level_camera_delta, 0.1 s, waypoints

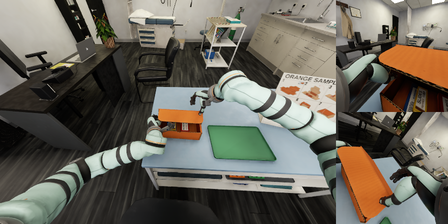R 125 368 361, -14 99 -3, -34 -1 94, 55, tips 12 6 104, 18 73 105, 4 73 105. L -49 468 370, 38 66 65, 76 18 -63, 0, tips 14 -40 102, 18 -56 104, 4 -49 104. Base. Head 4 40. Camera 577, -1 74 68, 100 1 0

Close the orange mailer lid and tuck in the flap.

R473497500503491497499t501501500i500500500m500500500 L500501499500500500499t494490495i499507499m500506497 B500500500 E496498
